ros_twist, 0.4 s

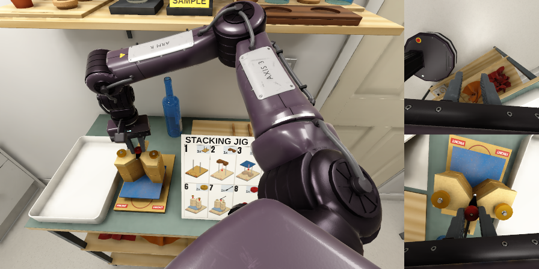R 524 -215 1040, 0 0 -100, 56 83 0, 23. L 410 250 1032, 0 -1 -100, 100 0 0, 30. Base. Head -49 46. Camera 110 -60 1513, 45 -53 -72, -75 -66 0

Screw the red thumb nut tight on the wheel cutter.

right_twist: {linear: {x: 0.000, y: -0.001, z: 0.000}, angular: {x: 0.00, y: 0.00, z: -2.22}}
right_gripper: {position: 0.014}
left_twist: {linear: {x: 0.000, y: 0.000, z: 0.000}, angular: {x: 0.00, y: 0.00, z: 0.00}}
left_gripper: {position: 0.030}
cmd_vel: {linear: {x: 0.000, y: 0.000}, angular: {z: 0.000}}
head: {pan: 0.00, tilt: 0.00}
